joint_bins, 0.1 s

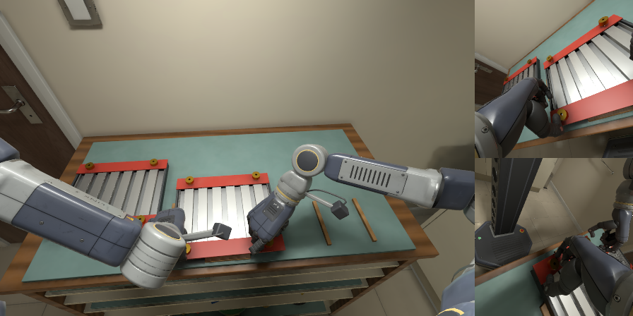R joints 46 79 -102 99 114 -70 -80, 350 -100 901, 0 0 -100, -57 82 0, 25, tips 16 17 111, 17 71 107, 6 44 74, -10 40 66, -21 39 59. L joints 22 103 -123 130 46 -79 131, 361 106 922, -1 1 -100, -98 -18 0, 22, tips 17 -21 106, 17 -73 108, 6 -44 74, -9 -40 66, -21 -39 60. Torso joints 593. Base. Camera 114 -7 1455, 69 -5 -72, -8 -100 0

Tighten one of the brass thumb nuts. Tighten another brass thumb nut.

128 128 127 128 128 128 128 57 128 131 127 128 127 128 128 128 128 128 128 127 128 128 128 125 124 125 129 125 125 132 57 128 128 128 128 128 128 128 128 128 128 128 128 128 128 128 128 128 128 128
